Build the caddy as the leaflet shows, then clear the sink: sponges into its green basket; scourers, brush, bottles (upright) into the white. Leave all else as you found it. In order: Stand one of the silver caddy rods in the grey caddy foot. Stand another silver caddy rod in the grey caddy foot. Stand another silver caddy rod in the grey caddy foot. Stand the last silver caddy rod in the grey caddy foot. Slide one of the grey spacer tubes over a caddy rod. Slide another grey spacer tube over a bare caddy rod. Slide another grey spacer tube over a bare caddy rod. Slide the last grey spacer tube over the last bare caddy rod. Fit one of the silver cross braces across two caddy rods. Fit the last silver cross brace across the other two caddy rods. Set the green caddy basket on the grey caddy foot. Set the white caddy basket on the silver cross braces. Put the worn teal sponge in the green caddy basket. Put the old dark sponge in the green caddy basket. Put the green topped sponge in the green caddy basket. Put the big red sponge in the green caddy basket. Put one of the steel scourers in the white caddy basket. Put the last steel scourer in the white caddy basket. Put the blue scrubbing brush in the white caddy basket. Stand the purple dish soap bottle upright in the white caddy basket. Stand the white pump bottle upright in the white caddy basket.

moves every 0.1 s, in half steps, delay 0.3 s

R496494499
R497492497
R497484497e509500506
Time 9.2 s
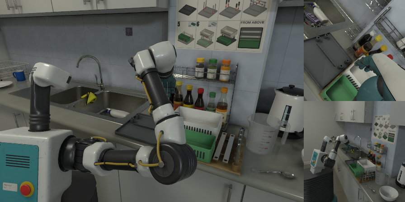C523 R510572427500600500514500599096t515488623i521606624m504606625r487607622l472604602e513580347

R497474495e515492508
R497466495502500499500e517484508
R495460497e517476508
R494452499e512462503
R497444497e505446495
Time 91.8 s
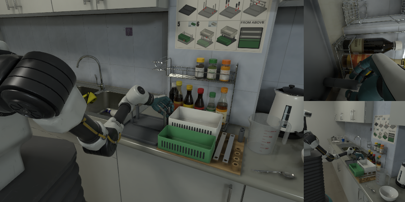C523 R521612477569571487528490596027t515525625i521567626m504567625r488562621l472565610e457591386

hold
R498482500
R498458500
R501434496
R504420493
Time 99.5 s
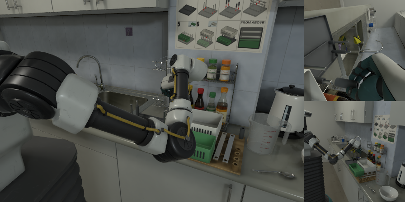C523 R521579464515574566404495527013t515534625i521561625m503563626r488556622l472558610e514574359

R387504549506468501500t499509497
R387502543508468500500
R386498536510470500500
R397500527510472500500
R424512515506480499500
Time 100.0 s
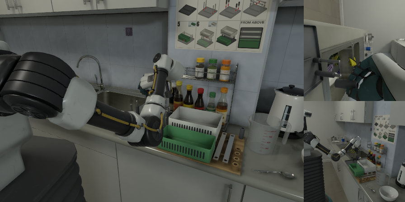C523 R492582479493571570400493496013t515533625i521561625m504563626r488556622l472558610e494579381

R462520505504490501500
R485516501
hold
hold
R497496497
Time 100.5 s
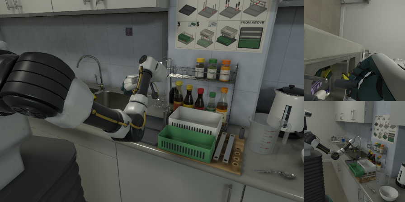C523 R472585485480566572403494478013t515534625i521561625m504563626r488556622l472558610e480581389

R497496497498500500500
R498500500491500496500
R502502500481500493500
R502504499479500493500
R500504498485500494500
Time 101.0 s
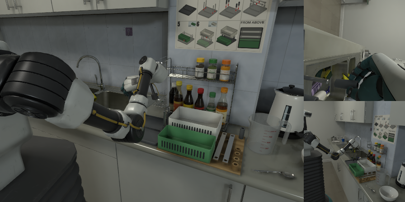C523 R472586485480567571403494478013t515534625i521561625m504563626r488556622l472558610e480581389

R499506498493500496500
R499506498497500497500
R499508498t500508498i499497499m500493497
R498508500
R496510499
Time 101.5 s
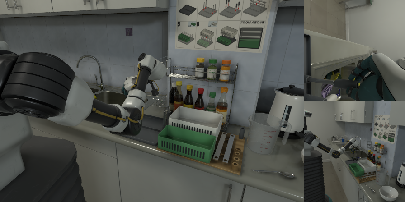C523 R473589484483577562402496479013t515534625i521561625m504563626r488556622l472558610e478577394

R497508497
R497508497
R499502498500500500500
hold
hold
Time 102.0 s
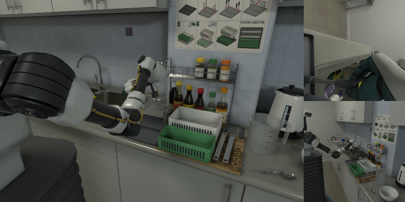C523 R473592484483577562402496479013t515533625i521561625m504562626r488556622l472558610e477578394

hold
hold
R498498500
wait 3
R499514498
R499532498
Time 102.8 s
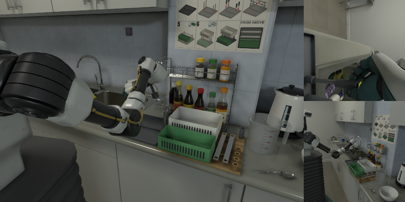C523 R474593484483577562402496479013t515533625i521561625m504562626r488556622l472558610e477578393

R497546497
R496550499
R498550500
R499546498
R497534497
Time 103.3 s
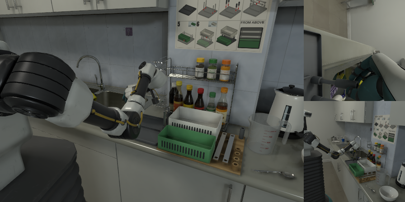C523 R474600484483577562402496479013t515533625i521561625m504562626r488556622l472558610e476580392

R497524497
hold
R499500498
hold
hold
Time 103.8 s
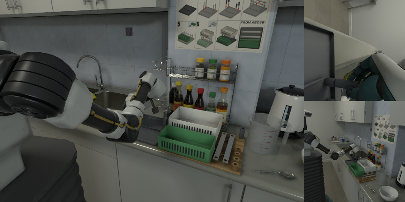C523 R474611484483577561402496479013t515533625i521561625m504562626r488556622l472558610e475582391

R498496500500500502500t499504499i500499499m500497499
Rt499500500i500499500m500499500
Rt500498500i500502500m500502500r500502500l500502500
Rt500496500i500504500m500504500r500505500l500505500
Rt500491499i500509500m500509499r500512500l500512500
Rt500493499i500507500m500507499r500510500
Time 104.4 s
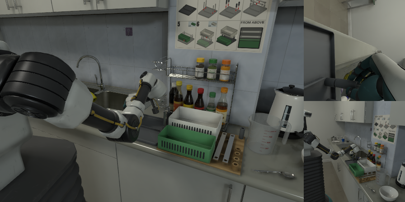C523 R474611484482577561402495479014t515532625i521561625m503563626r488556622l472558610e475582391

Rt500496500m501502500r500508500l501508500
Rr500503500
R497482497
R497456497t500501500i500499500
R503432497500504498500
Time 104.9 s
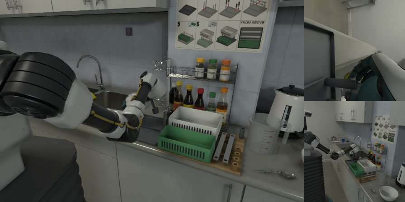C523 R474611484482577561402495479031t515524624i521569625m504571625r488568622l472570610e475582391

R512418493499508496500
R536424478498518493500
R571444462494534490500
R595466447492546490500
R602482442492550490500
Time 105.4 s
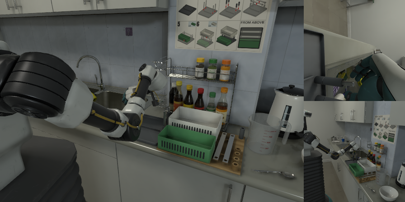C523 R475599484485577562402496481029t515525625i521568625m504569626r488569622l473571610e477581391

R605490441492548490500
R606494443494548492500
R605498447493546494500
R608502452493544494500
R613504457495544495500
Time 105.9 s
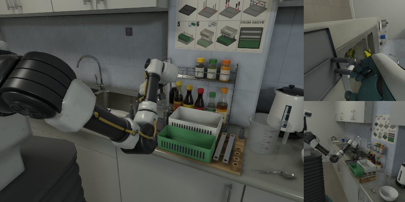C523 R501591471516581556402505521029t515525625i521568625m504569626r488569622l473571610e491585377

R612504463497544497500
R616506464499544498500
R615504468501544496500
R615506468501546494500
R616504470504546493500
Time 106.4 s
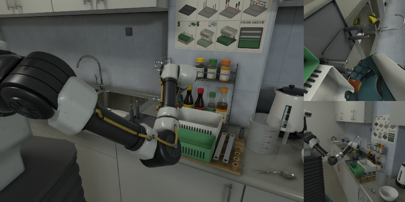C523 R532592458539583540419511558029t515525625i521568625m504569626r488569622l473571610e507581361

R616506470508546492500
R617506468511546490500
R616510470513548487500
R615516474517548481500
R605528482520542478500
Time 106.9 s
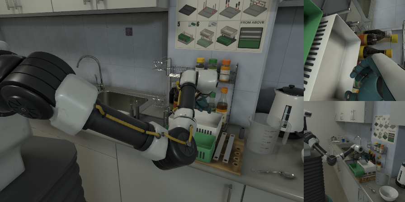C523 R565594449556580522451511586029t515525625i521568625m504569626r488569622l473571610e514576354

R587544496518532476500
R560554506513520480500
R535552508507510489500
R516536504
R502514500501500496500
